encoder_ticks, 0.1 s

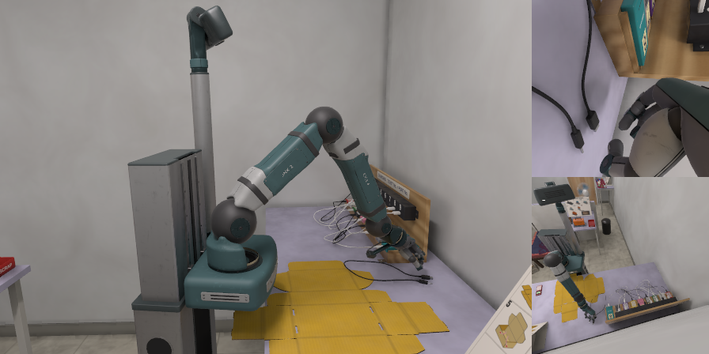R joints -30 43 111 -28 -56, 603 294 52, 64 -21 -74, 31 95 1, 7, tips 18 31 106, 18 63 108, 7 44 75. Torso joints 590. Base. Camera 264 -845 580, -14 97 -20, 99 14 -3
1704,2532,3315,1730,1407,7,18,31,106,18,63,108,7,44,75,590,0,0,2048

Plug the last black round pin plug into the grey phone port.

1699,2548,3329,1706,1410,7,18,31,106,17,63,108,7,44,75,590,0,0,2048
